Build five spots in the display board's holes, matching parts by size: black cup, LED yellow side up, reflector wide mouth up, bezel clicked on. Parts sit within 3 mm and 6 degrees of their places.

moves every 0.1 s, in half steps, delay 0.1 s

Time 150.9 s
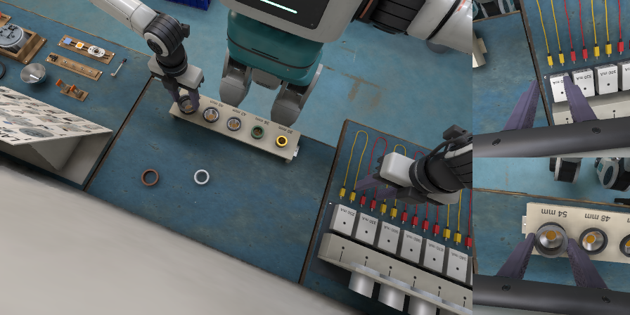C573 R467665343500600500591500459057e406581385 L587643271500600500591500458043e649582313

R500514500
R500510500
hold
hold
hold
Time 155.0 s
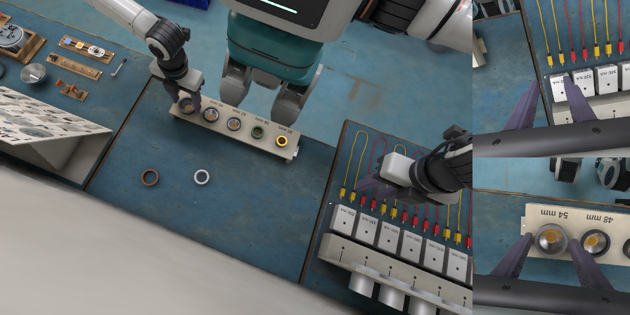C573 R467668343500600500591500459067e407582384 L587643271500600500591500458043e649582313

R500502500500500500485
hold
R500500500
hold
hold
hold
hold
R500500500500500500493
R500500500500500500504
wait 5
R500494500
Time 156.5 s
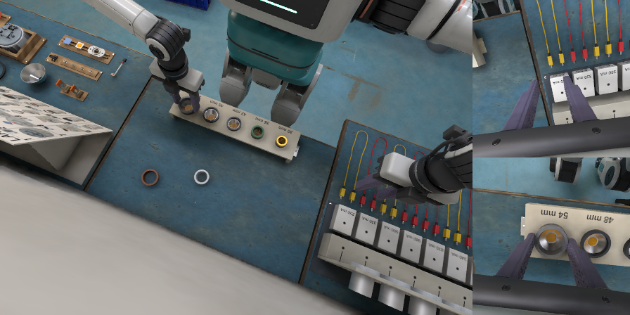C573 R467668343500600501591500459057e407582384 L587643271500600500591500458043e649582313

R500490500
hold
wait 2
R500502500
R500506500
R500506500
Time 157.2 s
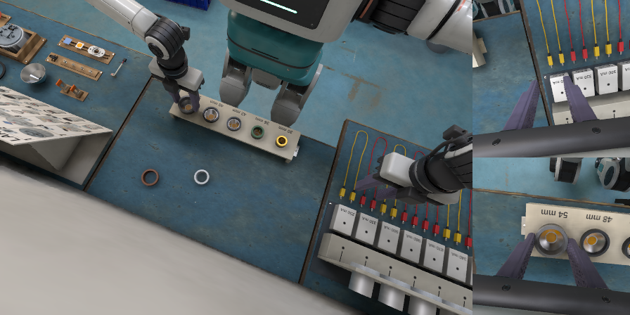C573 R467667343500600500591500459057e407582384 L587643271500600500591500458043e649582313

R500504500500500500510
hold
hold
hold
hold
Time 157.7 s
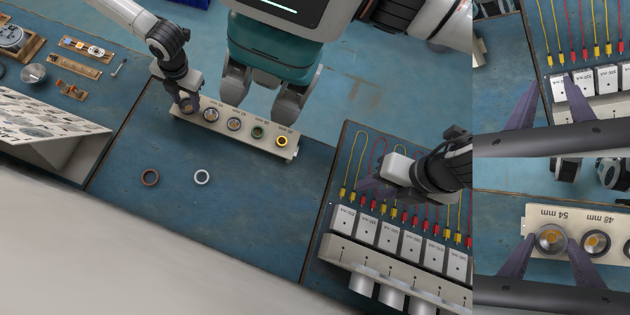C573 R467668343500600501591500459066e407582384 L587643271500600500591500458043e649582313

hold
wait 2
R499482498
R496466491
R485468472
R475480450
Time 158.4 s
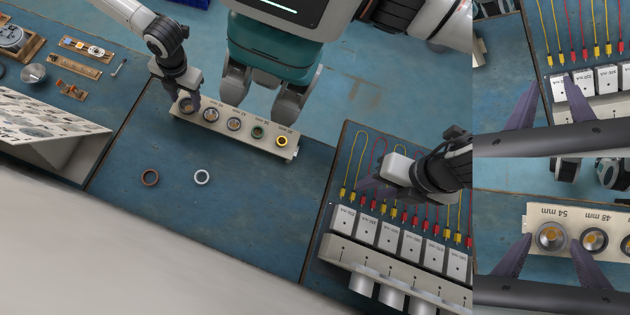C573 R466664342500600500591500459067e407581385 L587643271500600500591500458043e649582313

R467492432500500500500e509492481
R461500419e512494473
R459506413
R459512413
R459516415
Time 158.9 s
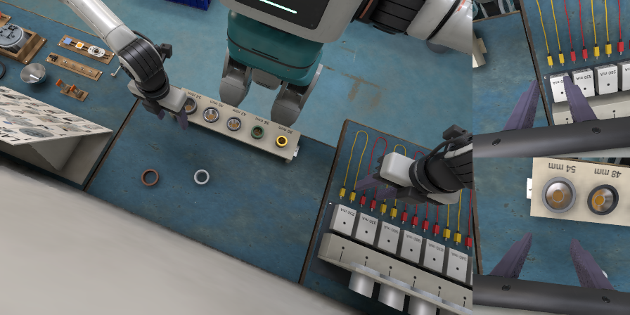C573 R457662323500600501591500459067e409580379 L588644271500600500591500458043e649582313

R459518415
R459520415
R459522415
R461524419e531516453
R464526424e534518454
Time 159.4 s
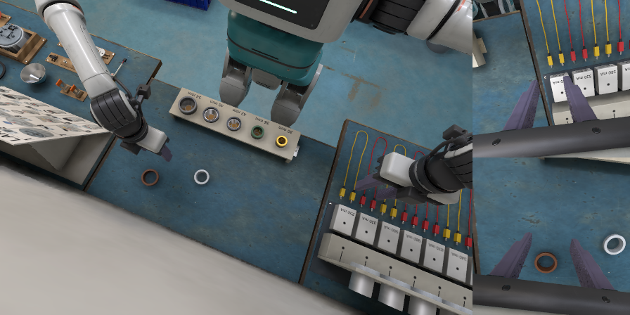C573 R447666302500600501591500459067e416585367 L587643271500600500591500458043e649582313

R471526441e529520463
R480524461e522514475
R489512481e510506489
R498504495 Le501494502
hold
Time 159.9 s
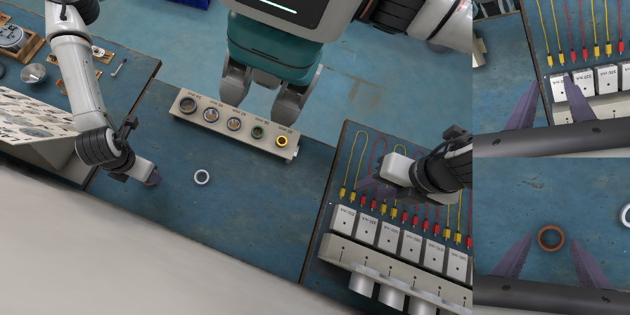C573 R439673287500600501591500459067e423589358 L587644271500600500591500458043e649582313

hold
hold
hold
R499516498
R498532496
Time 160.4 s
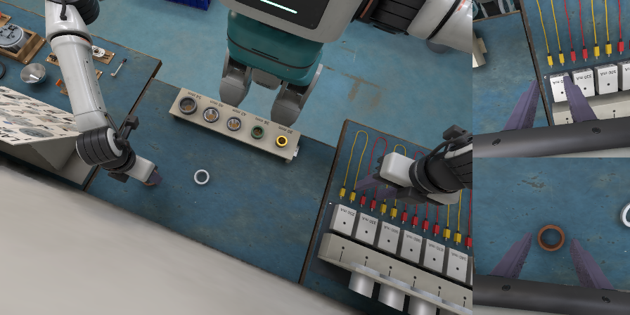C573 R440673287500600500591500459067e422588358 L587643271500600500591500458043e649581313

R499530498
R500518500
R500508500
hold
hold
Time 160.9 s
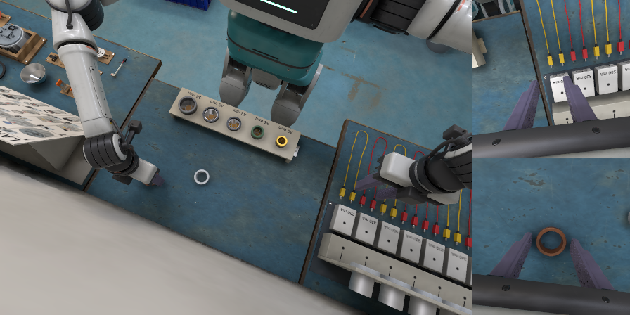C573 R439679286500600500591500459067e423592357 L587643271500600500591500458043e649581313

R500500500500500500460
R500500500500500500460
R500500500500500500460
hold
R500500500500500500460
R500500500500500500490
R500500500500500500490
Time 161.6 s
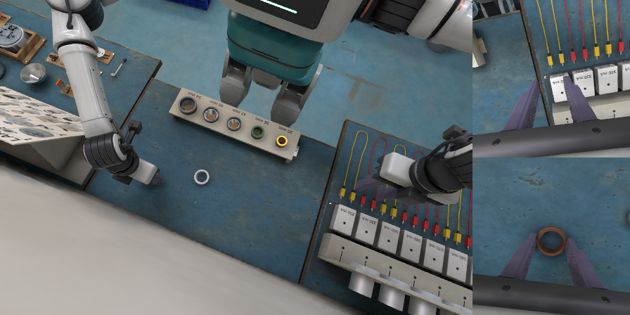C573 R439679286500600500591500459051e423592357 L587643271500600500591500458043e649581313

R500500500500500500490
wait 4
R504482505
R509464511
R526460528
R544466548
R557470562
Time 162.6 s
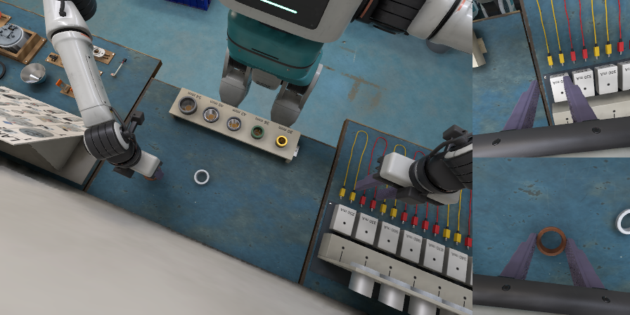C573 R443672291500600500591500459051e421588359 L587644271500600500591500458043e649581313

R564474568
R567478571
R568478572
R568480572
R568484572
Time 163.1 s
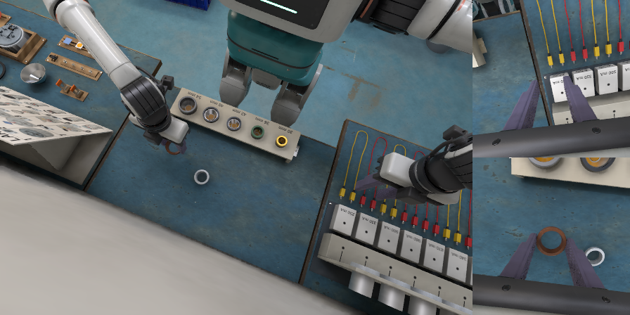C573 R461665309499600499591500459051e416582367 L587643271500600500591500458043e649581313

R568486572e500480504
R568488572
R568492572
R564496568
R548506553
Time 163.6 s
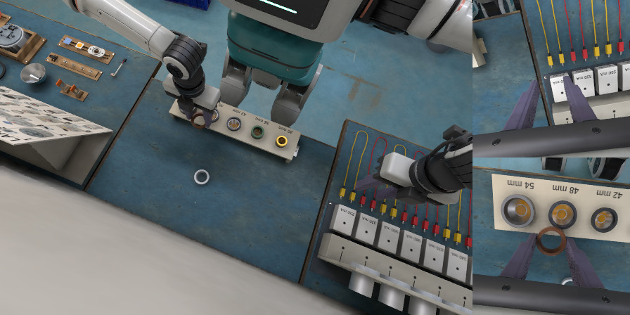C573 R479662329499600500591500459051e416578367 L587643271500600500591500458043e649581313

R534512535
R517512519
R506506504
hold
R500500500
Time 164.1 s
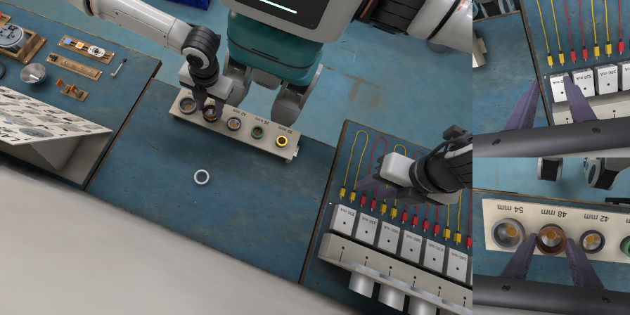C573 R485664336500600500591500459051e418579364 L587643271500600500591500458043e649581313

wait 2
R500504500
R500510500
R500514500
R500514500
R500510500
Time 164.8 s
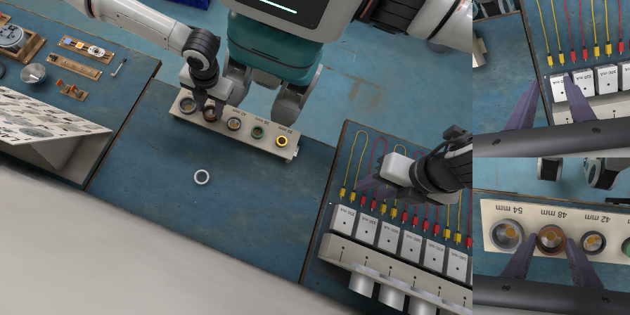C573 R485666336500600500591500459051e418580364 L587643271500600500591500458043e649581313

hold
hold
R500500500500500500510
hold
hold
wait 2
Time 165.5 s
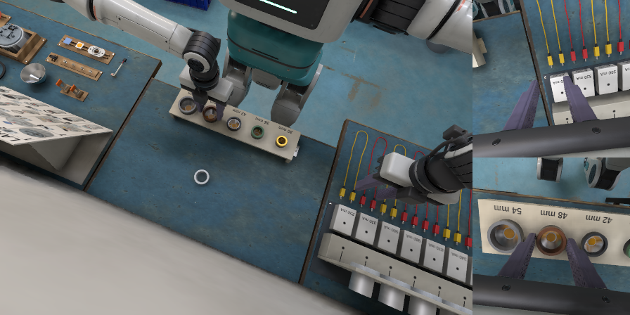C573 R485667336500600500591500459062e418581364 L587643271500600500591500458043e649581313

hold
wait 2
R500490500
R500482500500500500480
R500486500
hold
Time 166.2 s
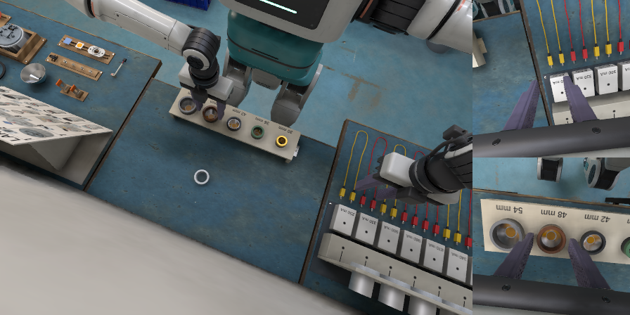C573 R485665336500600500591500459061e418579364 L587643271500600500591500458043e649581313

hold
hold
hold
R500502500
R500510500
R500518500e499500498
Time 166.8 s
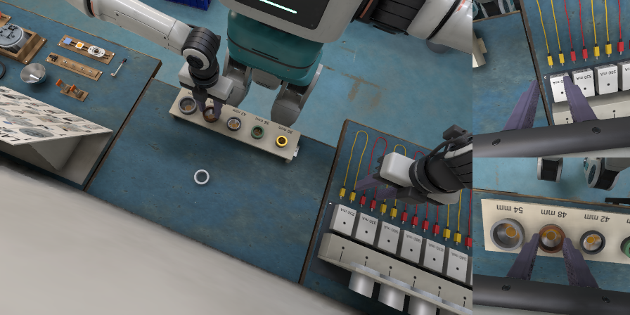C573 R485665336500600500591500459041e418579364 L587643271500600500591500458043e649581313

R500522500e504504494
R499524498
hold
R500524500
hold
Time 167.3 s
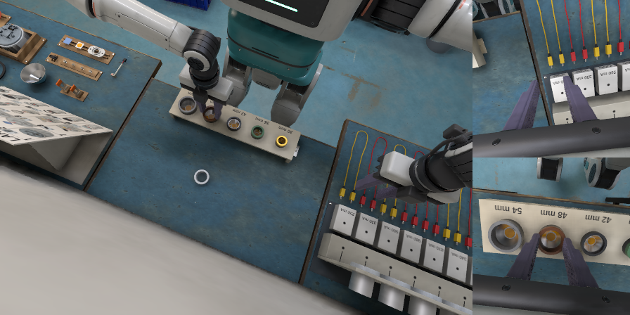C573 R485666336500600500591500459041e419579364 L588643272500600500591500458043e649581313

hold
R499508498
R499496498500500500520
R500492500
hold
hold
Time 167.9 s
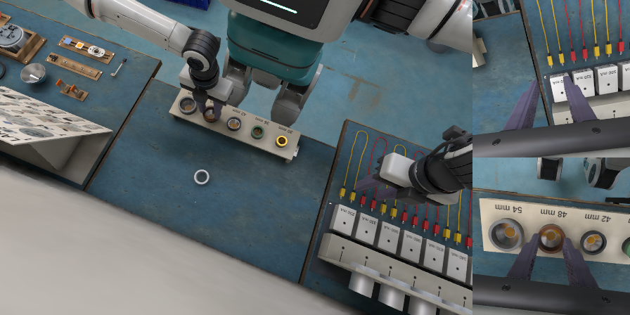C573 R485666336500600500591500459043e419579364 L587644271500600500591500458043e649581313

hold
hold
hold
R500506500
R499512498
R500512500
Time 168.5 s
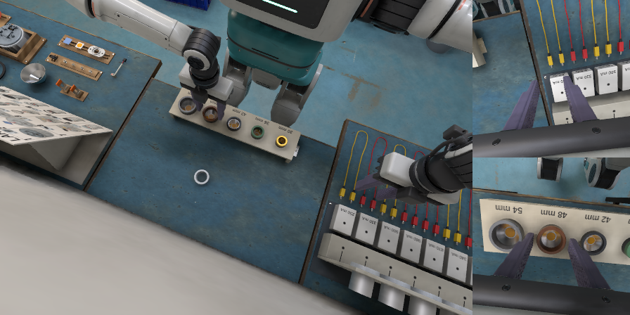C573 R485666336500600500591500459061e418579364 L587643271500600500591500458043e649581313

R500508500
R500504500
hold
R500500500500500500485
hold
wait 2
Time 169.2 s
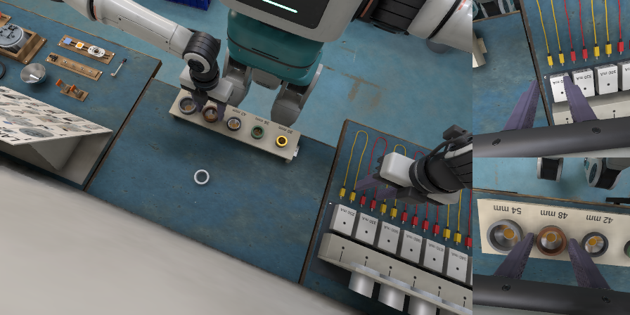C573 R485668336500600500591500459061e419580363 L587643271500600500591500458043e649581313

hold
hold
hold
R500500500500500500493
hold
R500500500500500500504
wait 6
R500496500
R500490500
hold
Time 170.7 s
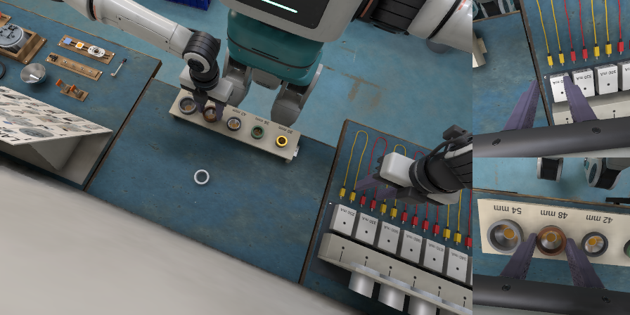C573 R485667336500600500591500459052e419580363 L587643271500600500591500458043e649581313

hold
hold
R500504500
R500506500
R500506500
R500502500500500500510
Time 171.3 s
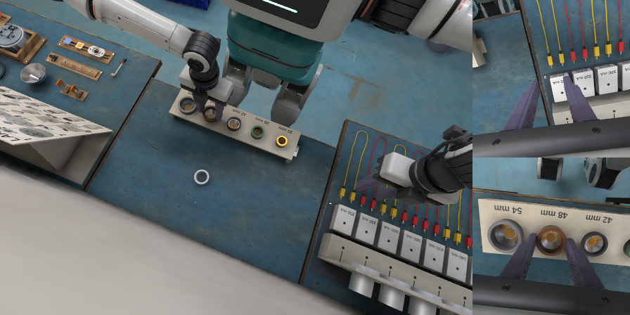C573 R485667336500600500591500459052e418580363 L587643271500600500591500458043e649581313

R500500500
hold
hold
hold
hold
R500480496
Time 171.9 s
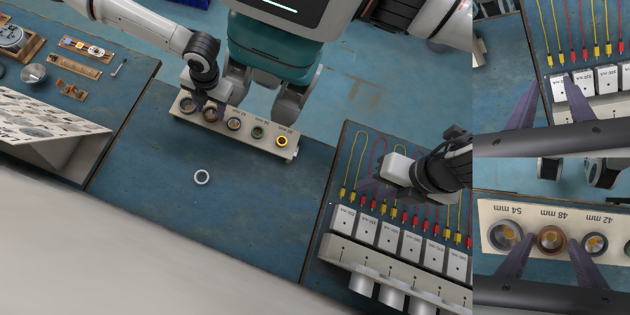C573 R485668336500600500591500459062e418580363 L587643271500600500591500458043e649581313

R498462486
R494466457
R489482428
R488498406
R487508398e532508464
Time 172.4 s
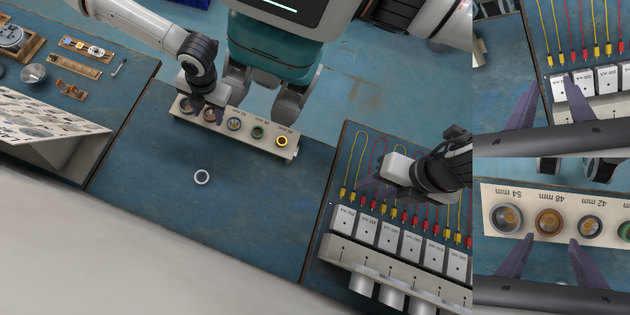C573 R484661327500600500591500459062e420578362 L587643271500600500591500458043e649581313

R488518396e534510463
R485524395
R484530397
R488536405
R491538427
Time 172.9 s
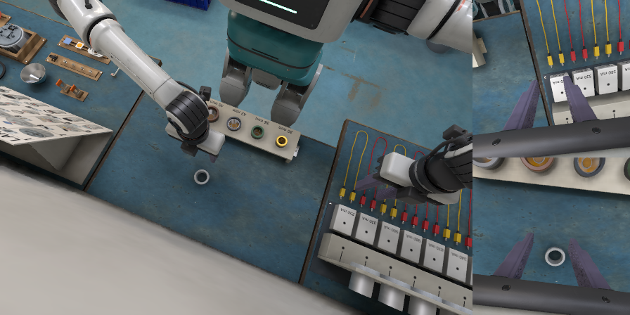C573 R481665301500600501591500459062e430583351 L587643271500600500591500458043e649581313

R493534451
R496520476
R499508492
hold
hold
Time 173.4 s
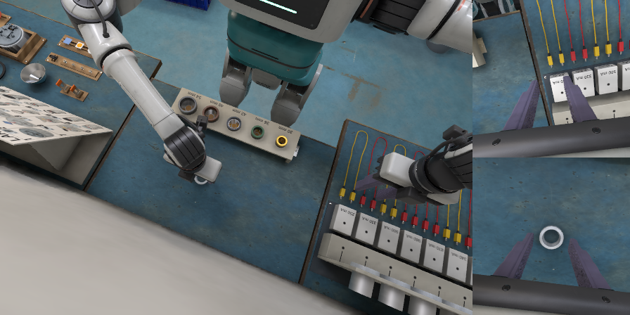C573 R479673287500600501591500459062e436588346 L587643271500600500591500458043e649581313

R500516500
R499532498
R500530500
R500518500
R500508500
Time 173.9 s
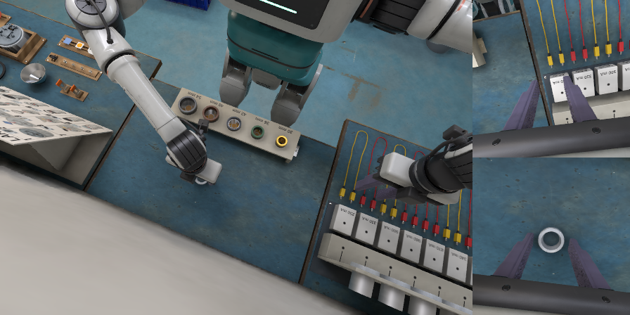C573 R479678287500600500591500459062e437591346 L587644271500600500591500458043e649581313

hold
hold
R500500500500500500460
R500500500500500500460
R500500500500500500460
R500500500500500500460
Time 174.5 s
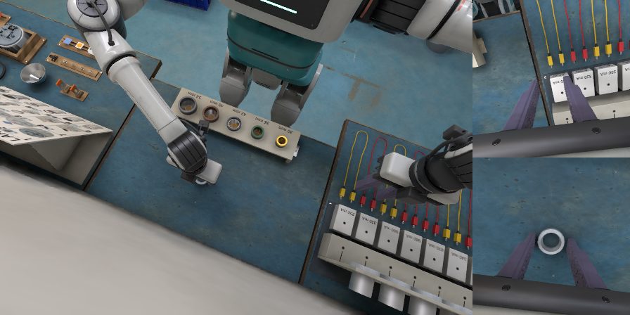C573 R479679287500600500591500459046e437591346 L587643271500600500591500458043e649581313

R500500500500500500490
R500500500500500500490
R500500500500500500490
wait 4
R503480507
R511460519
R526450543
R540454565
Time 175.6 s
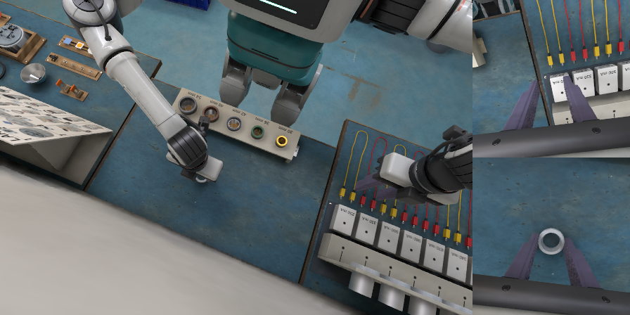C573 R480674288500600500591500459045e436589347 L587643271500600500591500458043e649581313

R545460576
R548468581e490470511
R551474584e493470510
R552478586e500476504
R551484584e504482500
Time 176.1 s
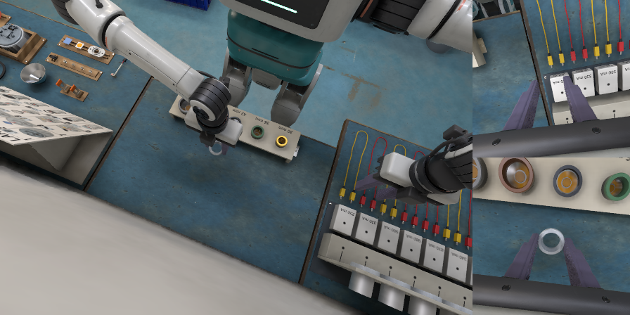C573 R492664309500600499591500459045e432580350 L587643271500600500591500458043e649581313

R549492579e509486496
R540504563
R526512543
R514512520
R505506506
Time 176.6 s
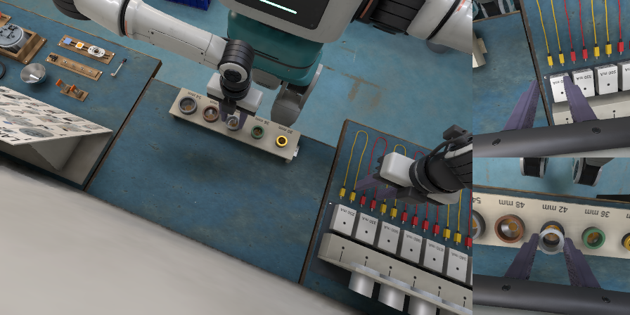C573 R503663327499600500591500459045e434577349 L588643271500600500591500458043e649581313

R500502500
hold
hold
R500504500
R500510500
R499514498
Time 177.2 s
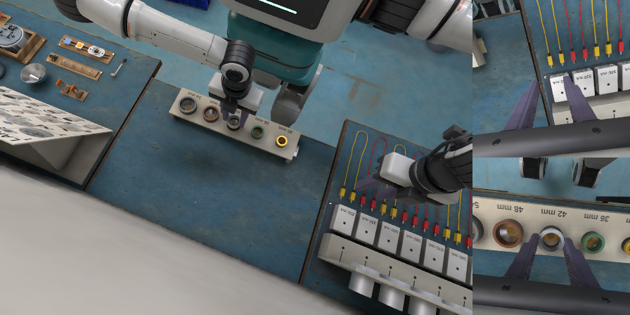C573 R504664328500600500591500459045e434578349 L587643271500600500591500458043e649581313

R499514498
R500510500
hold
hold
R500500500500500500510
hold
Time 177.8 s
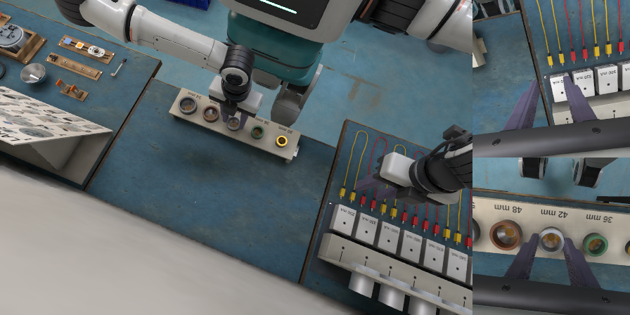C573 R504667328500600500591500459045e434580348 L587643271500600500591500458043e649581313

hold
hold
hold
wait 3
R500490500
R500482500500500500481
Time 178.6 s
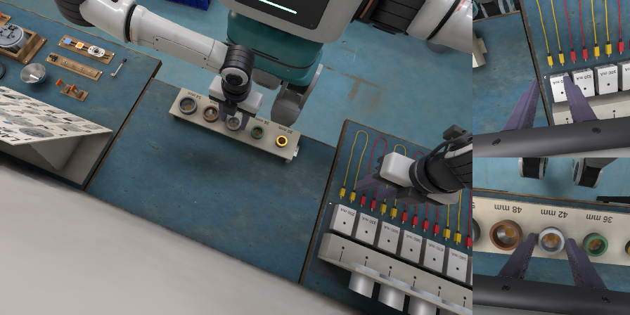C573 R504667328500600500591500459055e434580348 L587643271500600500591500458043e649581313

R500486500
hold
hold
R500502500
R500510500
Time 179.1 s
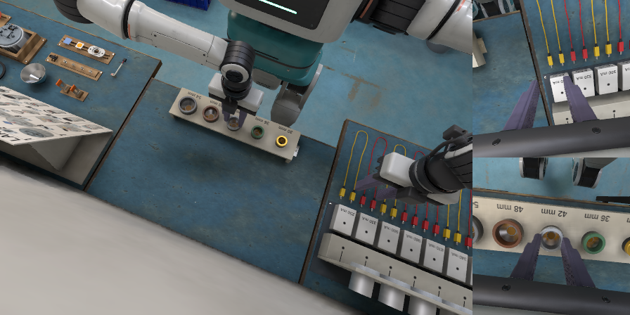C573 R504665328500600500591500459036e434578349 L587643271500600500591500458043e649581313

R500520500
R500522500
R500524500
hold
hold
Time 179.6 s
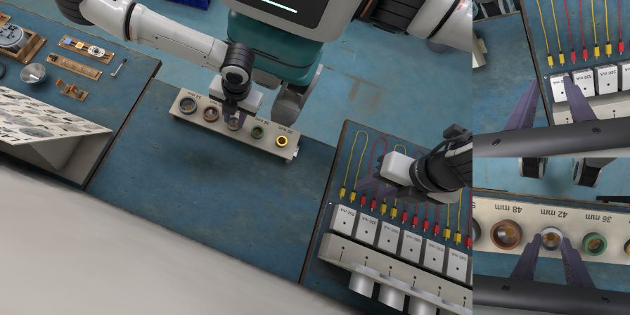C573 R504666328500600500591500459036e434580349 L587643272500600500591500458043e649581313

R498508501
R500496500500500500519
R500492500
hold
hold
